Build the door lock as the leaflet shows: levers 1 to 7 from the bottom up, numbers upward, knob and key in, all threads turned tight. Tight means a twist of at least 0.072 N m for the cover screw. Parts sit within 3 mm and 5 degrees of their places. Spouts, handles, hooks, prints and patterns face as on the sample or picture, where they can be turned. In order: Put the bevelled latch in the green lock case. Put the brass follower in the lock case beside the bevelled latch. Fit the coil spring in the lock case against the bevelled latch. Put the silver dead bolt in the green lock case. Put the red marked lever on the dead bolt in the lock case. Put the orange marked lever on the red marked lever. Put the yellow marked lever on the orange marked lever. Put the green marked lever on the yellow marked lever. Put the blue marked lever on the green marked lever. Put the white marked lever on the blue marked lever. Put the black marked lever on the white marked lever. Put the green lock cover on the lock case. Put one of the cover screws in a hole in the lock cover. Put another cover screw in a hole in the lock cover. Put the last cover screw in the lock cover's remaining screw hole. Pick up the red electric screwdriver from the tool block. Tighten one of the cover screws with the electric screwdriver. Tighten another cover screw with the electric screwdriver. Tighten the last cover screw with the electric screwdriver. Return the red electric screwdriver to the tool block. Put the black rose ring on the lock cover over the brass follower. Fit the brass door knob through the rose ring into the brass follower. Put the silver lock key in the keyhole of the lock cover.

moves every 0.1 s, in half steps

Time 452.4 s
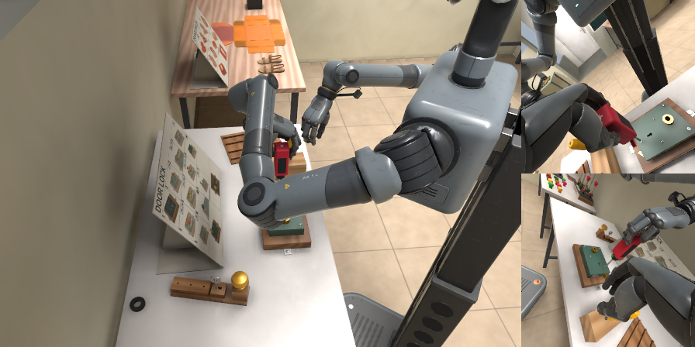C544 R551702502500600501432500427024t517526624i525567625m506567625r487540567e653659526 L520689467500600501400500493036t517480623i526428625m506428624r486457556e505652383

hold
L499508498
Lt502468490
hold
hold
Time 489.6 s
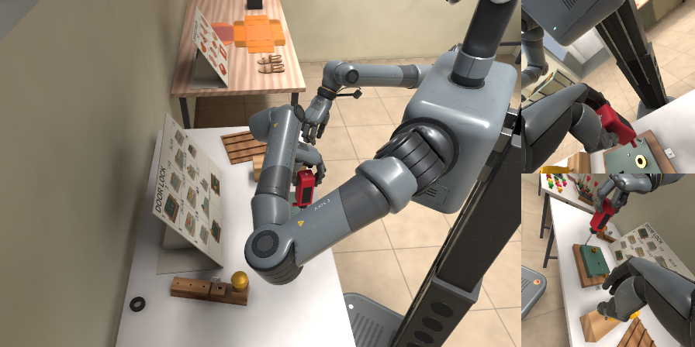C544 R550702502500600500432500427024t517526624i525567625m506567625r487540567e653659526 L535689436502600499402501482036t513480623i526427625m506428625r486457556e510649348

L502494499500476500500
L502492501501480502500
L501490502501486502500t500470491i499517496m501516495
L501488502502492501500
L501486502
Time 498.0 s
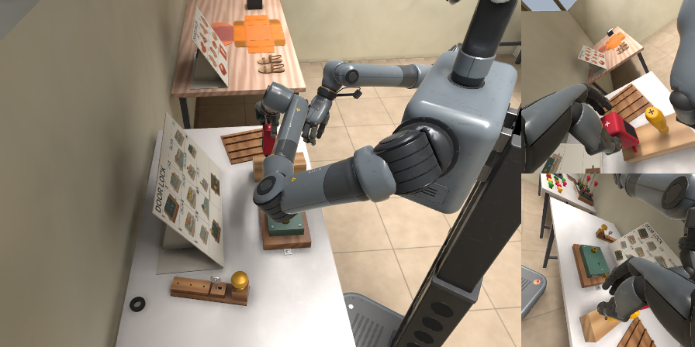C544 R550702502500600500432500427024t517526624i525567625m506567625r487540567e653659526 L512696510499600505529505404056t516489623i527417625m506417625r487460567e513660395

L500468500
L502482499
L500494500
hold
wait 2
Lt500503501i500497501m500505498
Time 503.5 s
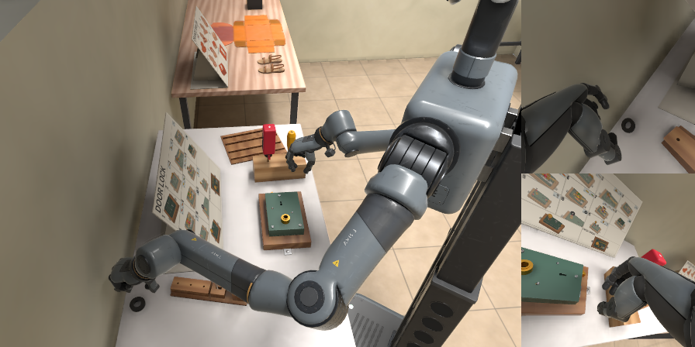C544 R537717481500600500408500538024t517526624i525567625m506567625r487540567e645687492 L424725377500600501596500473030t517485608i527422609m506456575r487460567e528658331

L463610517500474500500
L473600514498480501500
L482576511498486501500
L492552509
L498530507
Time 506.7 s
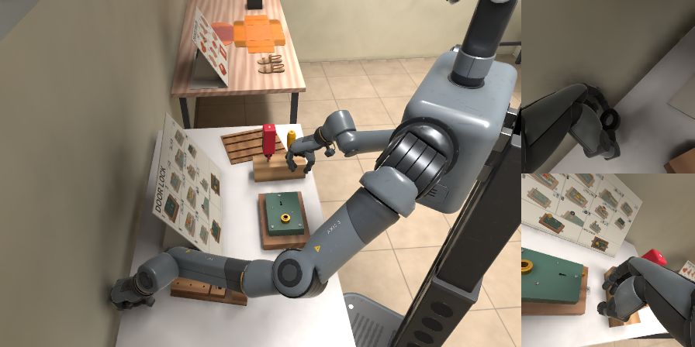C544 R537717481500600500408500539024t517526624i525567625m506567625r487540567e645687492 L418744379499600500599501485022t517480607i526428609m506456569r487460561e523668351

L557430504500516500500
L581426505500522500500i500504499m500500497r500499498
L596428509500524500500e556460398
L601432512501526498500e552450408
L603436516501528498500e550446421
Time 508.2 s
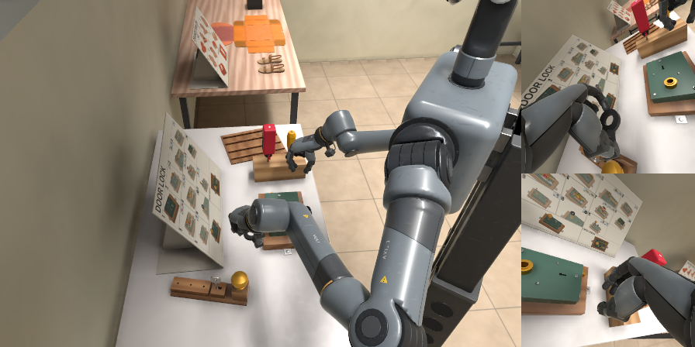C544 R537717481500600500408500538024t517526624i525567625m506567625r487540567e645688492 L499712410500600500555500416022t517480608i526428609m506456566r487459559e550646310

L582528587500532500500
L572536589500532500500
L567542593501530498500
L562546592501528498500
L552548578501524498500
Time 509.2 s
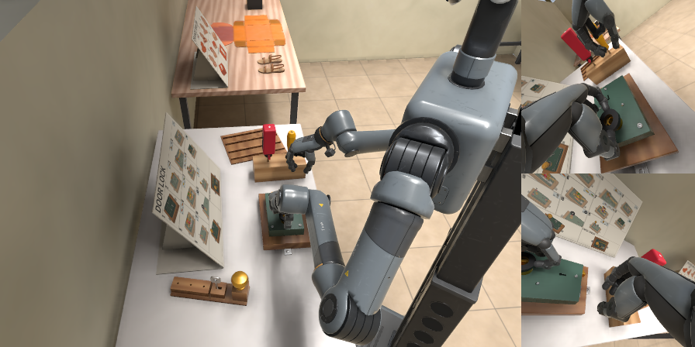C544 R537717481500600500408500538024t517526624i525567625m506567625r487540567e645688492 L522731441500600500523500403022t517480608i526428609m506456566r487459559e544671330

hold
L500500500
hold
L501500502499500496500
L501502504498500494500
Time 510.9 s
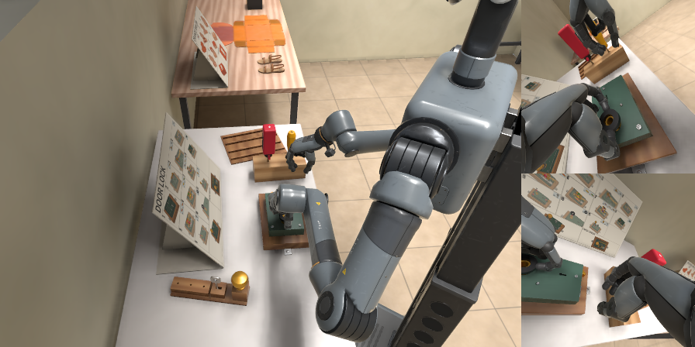C544 R537717481500600500408500538024t517526624i525567625m506567625r487540567e645688492 L523733441504600498523497403022t517480608i526428609m506456566r487459559e542671332

hold
hold
Lt501498500i500502500
Lt500499500i500501500
Lt500501500i500499500
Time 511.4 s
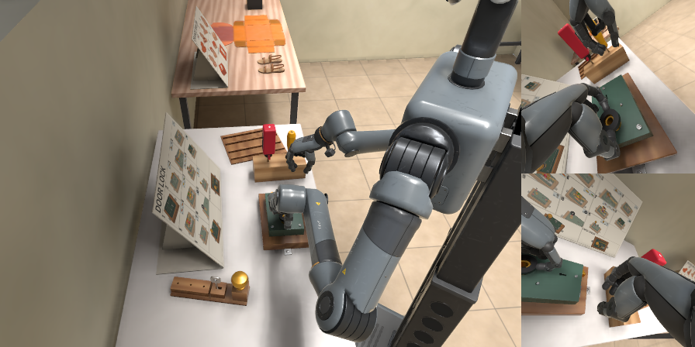C544 R537717481500600500408500538024t517526624i525567625m506567625r487540567e645688492 L523733441504600498523497403022t517480608i526428609m506456566r487459559e542671332

Lt500502500i500498500
Lt500503500i500498500
Lt500503500i500497500
Lt500503500i500497500m500500502r500500502
Lm500501505r500501505
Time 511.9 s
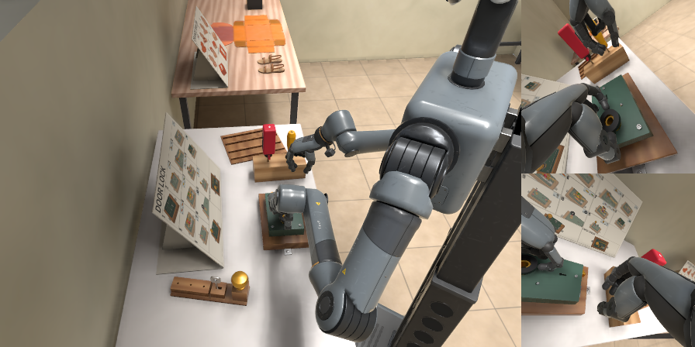C544 R537717481500600500408500538024t517526624i525567625m506567625r487540567e645688492 L523733441504600498523497403028t517484608i527424609m506456566r487459559e542671332

Lm500500506r500501506
Lm500500506r500501505
Lm500500504r500500503
Lm500500503r500500502
hold
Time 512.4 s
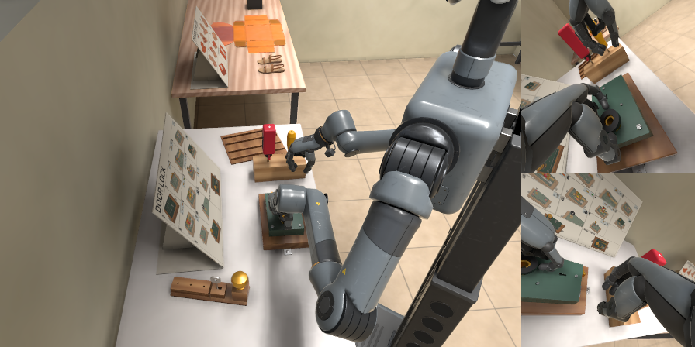C544 R537717481500600500408500538024t517526624i525567625m506567625r487540567e645688492 L523733441504600498523497403029t517485608i527423609m506456574r487460566e542671332

hold
L499476498
L498452492
L495446476
L491456463
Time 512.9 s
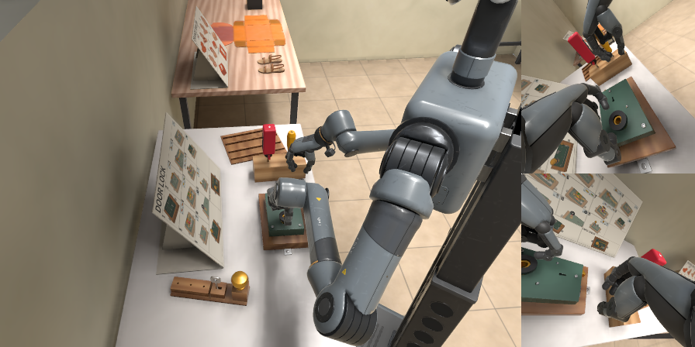C544 R537717481500600500408500538024t517526624i525567625m506567625r487540567e645688492 L522725439503600498523497403029t517485608i527423609m506456575r487460566e541667329

L491480469
L494500481
hold
hold
hold
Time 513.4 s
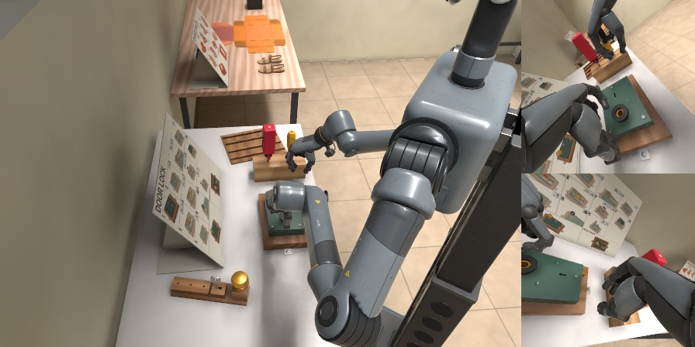C544 R537717481500600500408500538024t517526624i525567625m506567625r487540567e645688492 L521723434504600498523497403029t517485608i527423609m506456575r487460566e541663325

L500502500
hold
L500500500t500501503i500496505m500500504
Lt500508511i501487513m500498521
Lt500518514i502478514m500477541
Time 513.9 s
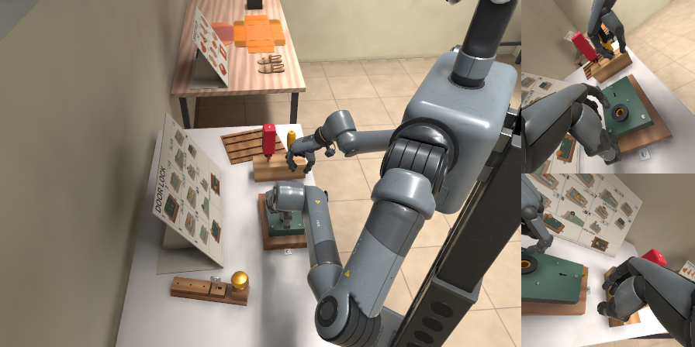C544 R537717481500600500408500538024t517526624i525567625m506567625r487540567e645688492 L520723434504600498523497403038t517490615i527413619m506457588r487460566e541663325

Lt500525510i502477508m500445543
Lt501518504m500446528
Lm500463510
Lt500503499i500499500m500481500
Lm500491499
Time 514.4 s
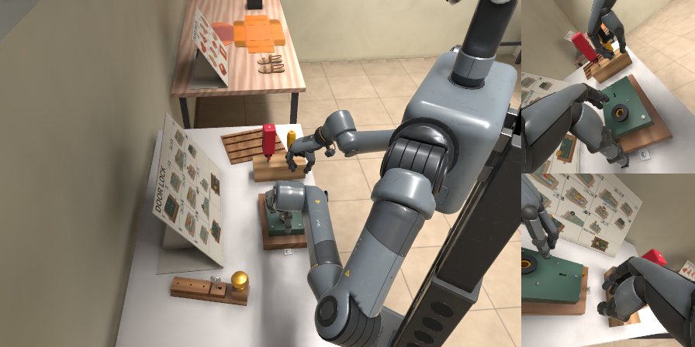C544 R537717481500600500408500538024t517526624i525567625m506567625r487540567e645688492 L520723434504600498523497403096t517512622i529394624m506396625r487460566e541663325

L500496500500502500500t500498501i500502501m500501499
L499474496t500492501i499507501m500510499
L492452488500506500500t500487502i499512501m500511500
L475460457500522500500t500485501i499512500m500512500
L456478428501540502500t500488500i499510499m500512500
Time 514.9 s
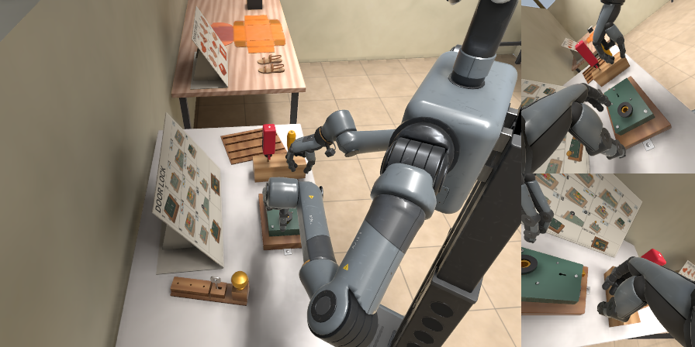C544 R537717481500600500408500538024t517526624i525567625m506567625r487540567e645688492 L517715428503600498510497401073t517498624i528408625m506408625r487460566e536653321

L446492414501546502500t500499500i500499500m500501500
L443500411501546502500t500499500i500501500m500501500e470376484
L441502411502546501500t500499500i500501500m500501500e490422493
L443502411502548499500t500493500i500505500m500504500e497458497
L444502410502550499500t500491500i500505500m500505500r500500497e499484498
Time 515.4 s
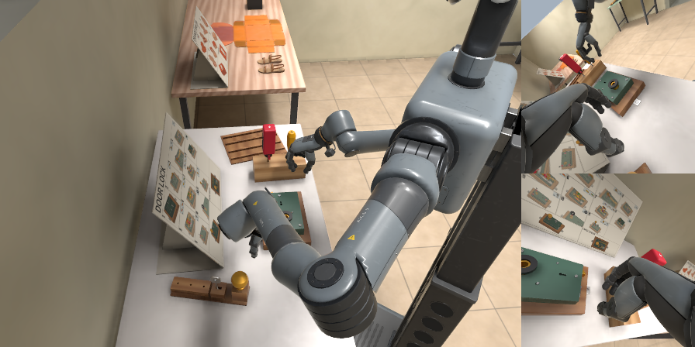C544 R537717481500600500408500538024t517526624i525567625m506567625r487540567e645687492 L503716405500600498471498404066t517494624i527411625m506412625r487460566e530625315

L442502409502550501500t500499500i500503500m500503500r500500501
L448510415502546499500t500499500r500500501
L460520428499538498500t500502500i500501500
L474528453499524498500
L491534482498510501500
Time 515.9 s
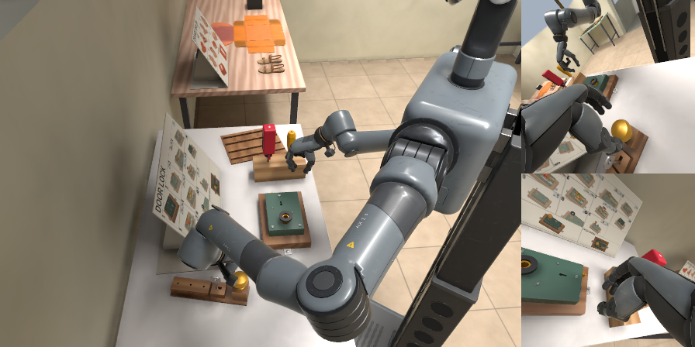C544 R537717481500600500408500538024t517526624i525567625m506567625r487540567e645688492 L490720385500600501438501422060t517491624i527415625m506415625r487460567e530630316

L499526496
hold
hold
L502508501499500498500
L502516501
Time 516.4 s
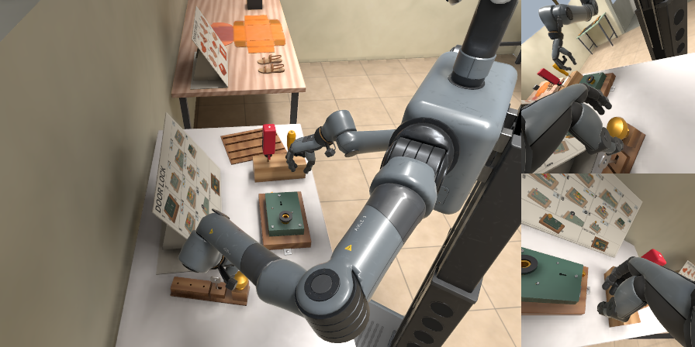C544 R537717481500600500408500538024t517526624i525567625m506567625r487540567e645688492 L490724385500600500437500422060t517491624i527415625m506415625r487460567e529634317

L501522502
L500528500
L500528500
L501526502
L500516500
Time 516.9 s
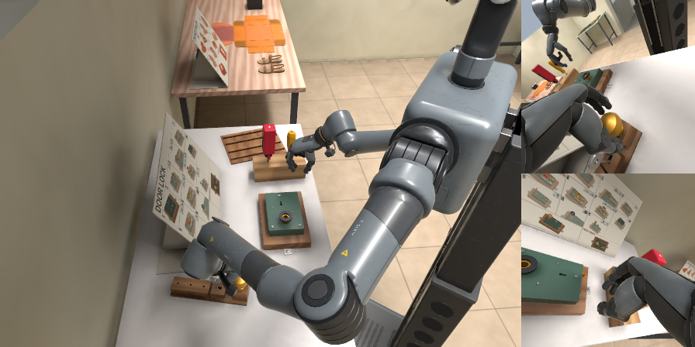C544 R537717481500600500408500538024t517526624i525567625m506567625r487540567e645688492 L490731386500600500437500422060t517491624i527415625m506415625r487460567e529639319

hold
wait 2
Lt500496500i500505500m500505500
L500500500
Li500505500m500505500
Lt500496500i500505500m500505500
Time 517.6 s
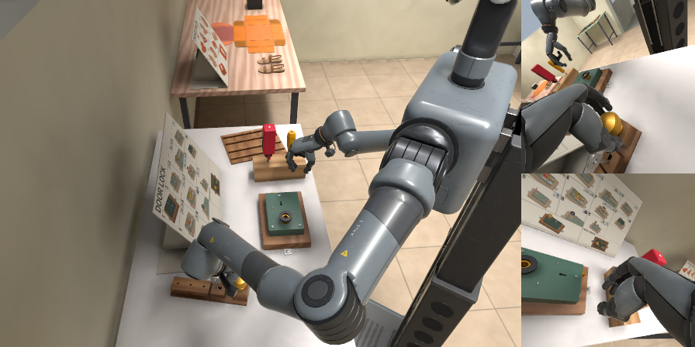C544 R537717481500600500408500538024t517526624i525567625m506567625r487540567e645688492 L490731386500600500437500422051t517488624i527420625m506420625r487460567e529640319

Li500505500m500505500
Lt500496500i500505500m500505500
Lt500496500i500505500m500505500
Lt500496500i500505500m500505500
Lt500501500i500505500m500502500
Lt500495499i500502500m500502499
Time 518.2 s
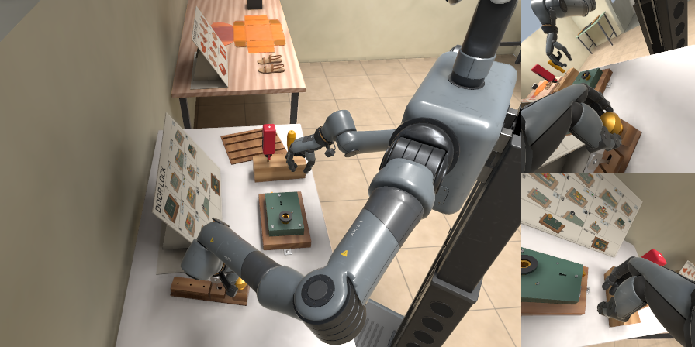C544 R537717481500600500408500538024t517526624i525567625m506567625r487540567e645688492 L490731386500600500437500422041t517484624i526427625m506427625r487460567e529640319

Lt501484497i500506499m500506498r500500498
Lt502474494i499510497m500511496r500500497
Lt502473494i499512497m500512496
Lt502473494i499514497m500514496r500500497
Lr500500497
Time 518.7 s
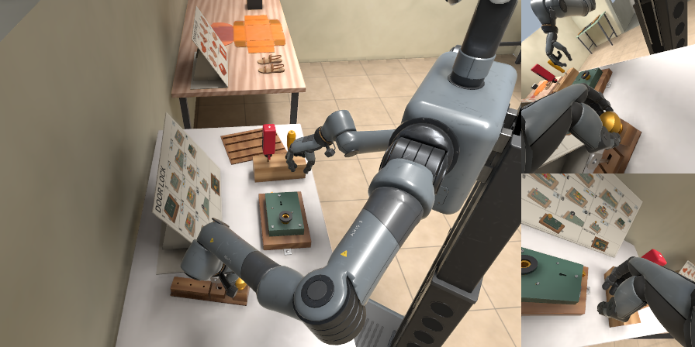C544 R537717481500600500408500538024t517526624i525567625m506567625r487540567e645688492 L490731386500600500437500422037t517481623i526428625m506428624r487460563e529640319

hold
Lr500500497
L500494500
L500488500
L500480500t502473493r500499498
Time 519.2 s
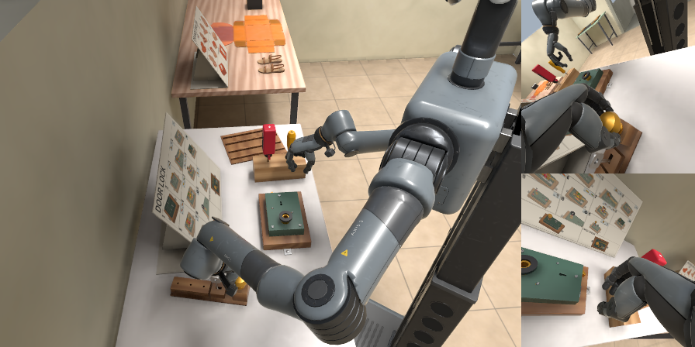C544 R537717481500600500408500538024t517526624i525567625m506567625r487540567e645688492 L490730386500600500437500422037t517481624i526428625m506428625r487460559e529639319

L502474501
L502470499
L500464500r500499498
L501456502e496464495
L500450500e496458495
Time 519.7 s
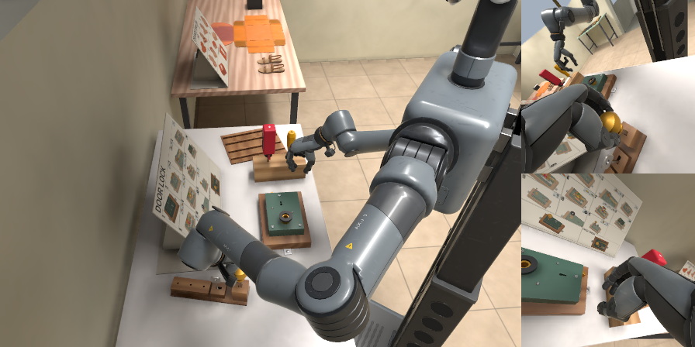C544 R537717481500600500408500538024t517526624i525567625m506567625r487540567e645687492 L490720386500600500437500422037t516481623i526428625m506428625r487458557e529632317

L508446512500498500500e500460494
L522444533500496500500e499458496
L536452558500494500500e494468502
L547468582499492498500
L557482594499490498500
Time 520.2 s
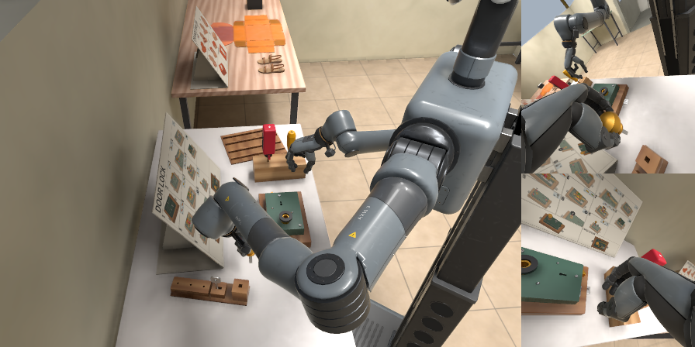C544 R537717481500600500408500538024t517526624i525567625m506567625r487540567e645687492 L499708400501600499441500419037t516481623i526428625m506428625r487458556e528624317

L558484600500488500500
L558486598502488499500
L558486598502490499500
L558486598502490499500
L558484598502488499500
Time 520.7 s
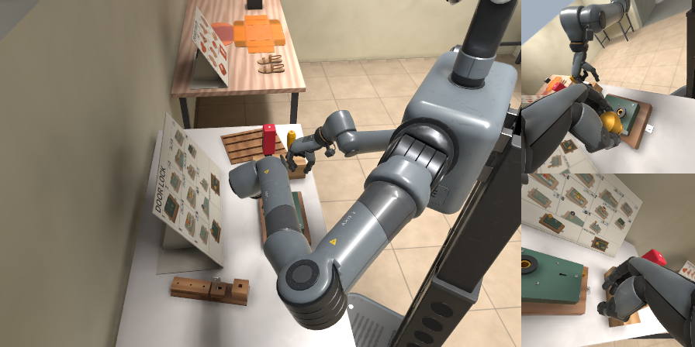C544 R537717481500600500408500538024t517526624i525567625m506567625r487540567e645688492 L515704427501600500450500413037t516481623i526428625m506428625r487458556e523636323

L553490589500490500500t504474493r500499500
L545502574500492500500
L532516551502494499500
L514526521
L503524503
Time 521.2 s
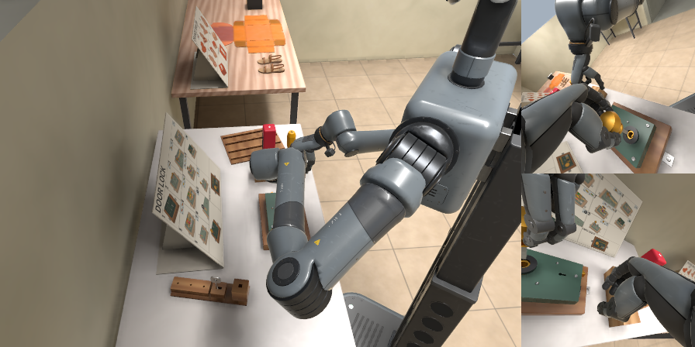C544 R537717481500600500408500539024t517526624i525567625m506567625r487540567e645687492 L524708442501600500455500411037t518481623i526428625m506428625r486457556e520650334

L499512498
hold
hold
hold
L501502498500512500500
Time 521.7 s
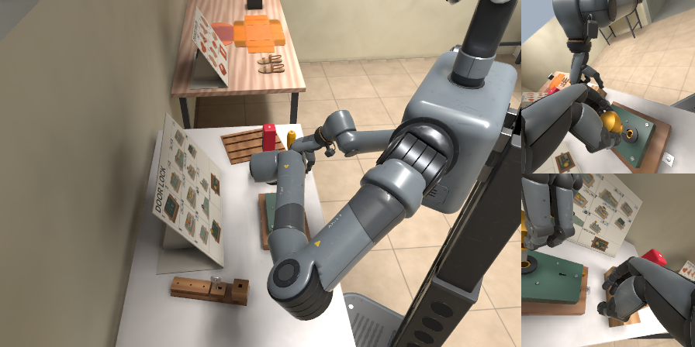C544 R537717481500600500408500538024t517526624i525567625m506567625r487540567e645687492 L524708442501600500455501411037t518481623i526428625m506428625r486457556e520651334

L501508498502524499500t501474493
L501508498502526499500
L501506498500522500500
L500504500500516500500
L500502500500510500500
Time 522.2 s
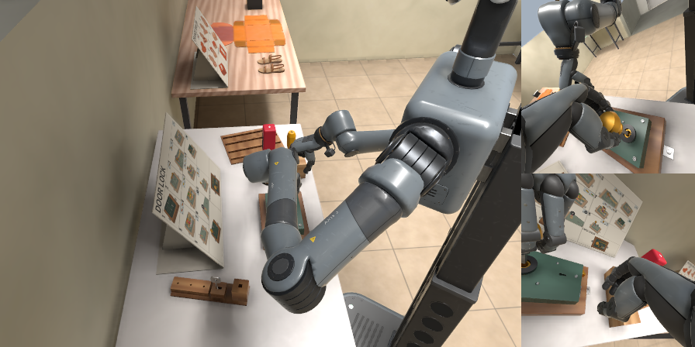C544 R537717481500600500408500538024t517526624i525567625m506567625r487540567e645687492 L524711441501600501437502422037t517481623i526428625m506428625r486457556e518651337

hold
hold
hold
L502502501501502502500
L502506501501504502500
L502508499
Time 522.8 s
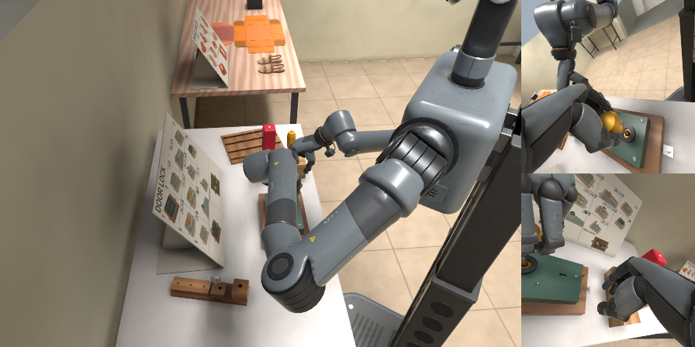C544 R537717481500600500408500538024t517526624i525567625m506567625r487540567e645687492 L524711441501600501435501424037t517481623i526428625m506428625r486457556e517651337

L500508500
L500510500
L500512500
L502516499
L502518499
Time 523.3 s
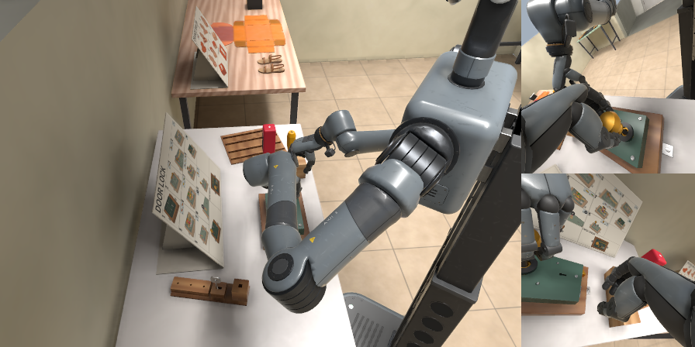C544 R537717481500600500408500538024t517526624i525567625m506567625r487540567e645687492 L524715441501600501435501424037t517481623i526428625m506428625r486457556e518653338

L500518500
L500516500
L500512500
L500508500
L502508499
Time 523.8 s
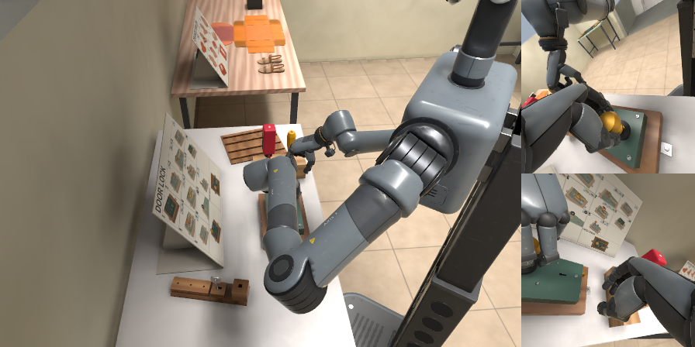C544 R537717481500600500408500538024t517526624i525567625m506567625r487540567e645687492 L524719441501600501435501424037t517481623i526428625m506428625r486457556e519654338

L502506499
L500504500
hold
hold
hold
L500506500
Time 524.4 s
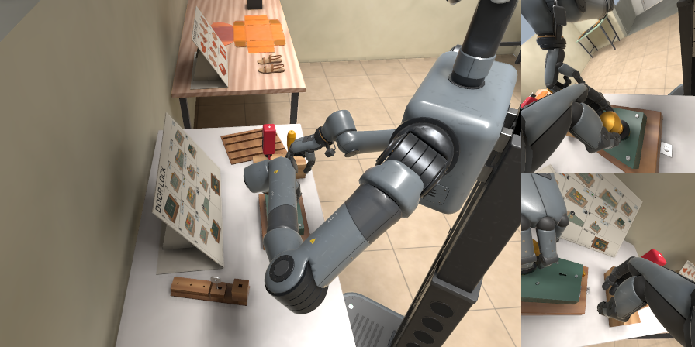C544 R537717481500600500408500538024t517526624i525567625m506567625r487540567e645687492 L524720441501600501435501424037t517481623i526428625m506428625r486457556e519655338

L500510500
L499512498
L499514498
L499516498
L499514498
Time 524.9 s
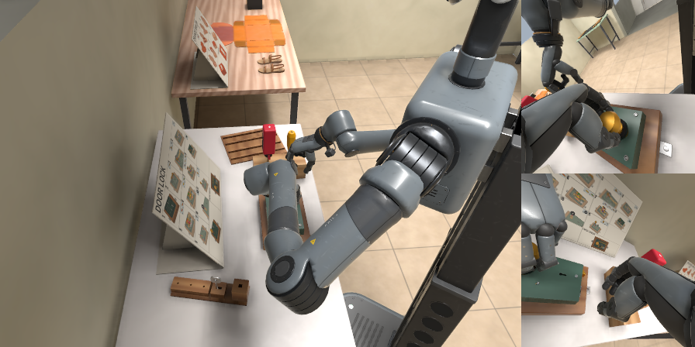C544 R537717481500600500408500538024t517526624i525567625m506567625r487540567e645687492 L524723441501600501435501424037t517481623i526428625m506427625r486457556e519656339

Lt503474494m500514495
hold
hold
Lt501487498i499507499m500507498
L499502498t500499500i500499500m500500501
Lt500501500m500499500
